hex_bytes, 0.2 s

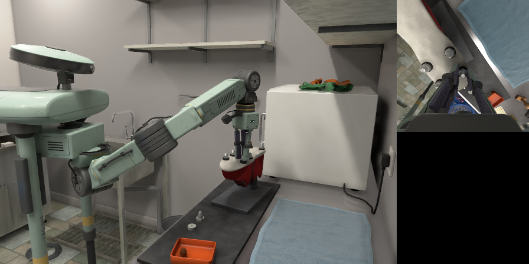R 154 286 986, 0 100 0, 44 0 -90, 16. Base. Camera 1406, 0 21 98, 100 0 0

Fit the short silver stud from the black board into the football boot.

7FA7FF8077FF7FD955FFF800800800
